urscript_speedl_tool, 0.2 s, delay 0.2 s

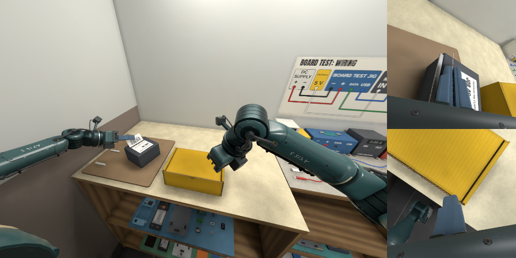R 79 321 294, -18 94 28, 84 0 55, 0. L -303 357 518, 68 40 61, 72 -48 -49, 1. Base. Camera 470, 0 51 86, 100 0 0

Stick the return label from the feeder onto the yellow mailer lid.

speedl(in_tool([0.000, 0.000, 0.000, 0.00, 0.00, 0.00]), a=5) # right
rq_move(255) # right
speedl(in_tool([0.017, 0.068, -0.010, 0.00, 0.00, 0.00]), a=5) # left
rq_move(255) # left
set_base([0.000, 0.000, 0.00])
